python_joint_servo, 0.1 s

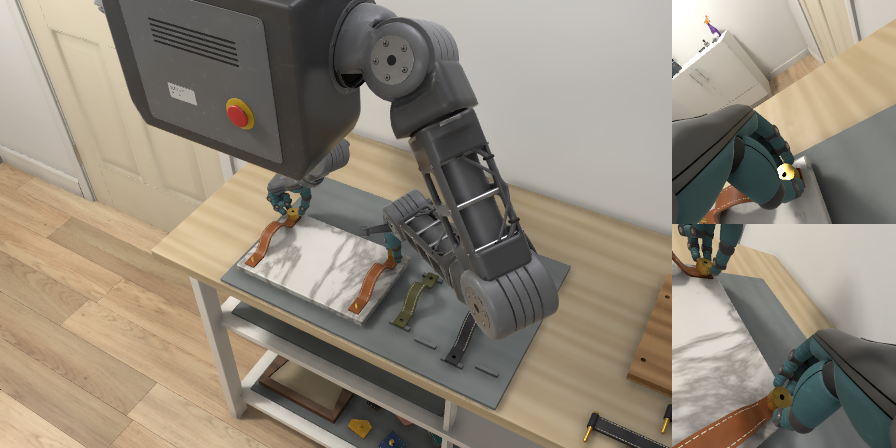R joints -28 42 -41 120 -8 -37 29, 220 -123 56, -1 1 -100, 83 56 0, 21, tips 9 28 124, 24 65 126, 5 63 125, -10 43 56. L joints 57 17 -125 103 58 -95 -157, 222 134 55, 1 0 -100, 12 -99 0, 20, tips 21 -29 123, 23 -62 124, 6 -66 125, -10 -43 56. Torso joints 553. Base. Camera -665 -621 1094, 59 43 -69, 54 -84 -6
right.servo_j([-0.487, 0.730, -0.707, 2.091, -0.146, -0.648, 0.506])
right.gripper.move(0.021)
right.move_thumb(0.009, 0.028, 0.124)
right.move_index(0.024, 0.065, 0.126)
right.move_middle(0.005, 0.063, 0.125)
right.move_ring(-0.010, 0.043, 0.056)
left.servo_j([0.995, 0.290, -2.183, 1.796, 1.011, -1.665, -2.738])
left.gripper.move(0.020)
left.move_thumb(0.021, -0.029, 0.123)
left.move_index(0.023, -0.062, 0.124)
left.move_middle(0.006, -0.066, 0.125)
left.move_ring(-0.010, -0.043, 0.056)
torso.move(0.553)
base.move(0.000, 0.000, 0.000)

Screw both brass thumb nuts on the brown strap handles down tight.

right.servo_j([-0.360, 0.826, -0.819, 2.075, -0.003, -0.593, 0.377])
right.gripper.move(0.030)
right.move_thumb(0.012, 0.024, 0.124)
right.move_index(0.024, 0.069, 0.126)
right.move_middle(0.006, 0.069, 0.125)
right.move_ring(-0.010, 0.042, 0.059)
left.servo_j([0.958, 0.325, -2.106, 1.764, 1.080, -1.653, -2.642])
left.gripper.move(0.023)
left.move_thumb(0.019, -0.028, 0.123)
left.move_index(0.023, -0.065, 0.124)
left.move_middle(0.006, -0.069, 0.125)
left.move_ring(-0.010, -0.042, 0.056)
